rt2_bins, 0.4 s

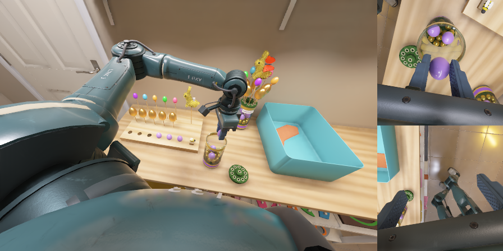R 409 -377 485, -1 0 -100, -70 -72 1, 110. L 427 143 226, 0 1 -100, 77 63 0, 30. Base. Head 37 46. Camera 94 49 604, 56 42 -72, 60 -80 0

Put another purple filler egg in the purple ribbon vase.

0 128 128 128 128 128 128 0 128 128 119 128 128 128 193 128 128 128 128 128
